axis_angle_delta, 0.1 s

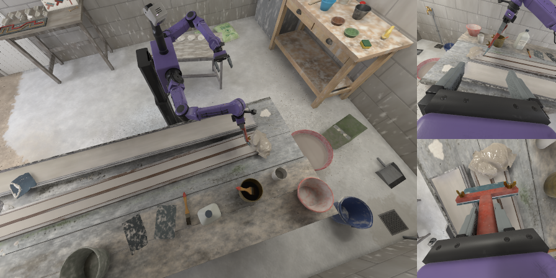R 412 -677 1091, 24 -3 -97, -15 -99 -1, 37. L 454 -218 1151, 8 -94 -34, -100 -9 0, 94. Base. Camera 96 -1161 2030, 8 43 -90, 96 -28 -5

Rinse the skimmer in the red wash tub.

right position: 1.4 4.6 1.0; rotation: 0.03 0.02 -1.00 13.0; gripper: 0.0
left position: 0.0 0.1 0.0
